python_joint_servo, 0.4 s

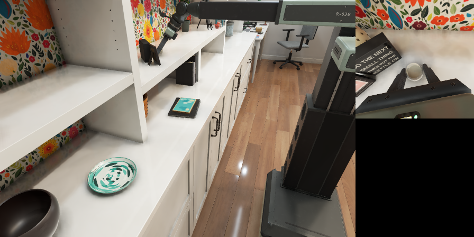R joints 94 341 16 -58 -29, 43 -1000 290, 20 -55 -81, -94 -34 1, 52. Torso joints 913. Camera 1161 -380 617, -77 -35 -53, -40 92 -3
arm.servo_j([1.637, 0.341, 0.279, -1.005, -0.501])
arm.gripper.move(0.052)
torso.move(0.913)

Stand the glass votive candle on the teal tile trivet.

arm.servo_j([1.638, 0.338, 0.284, -0.993, -0.506])
arm.gripper.move(0.041)
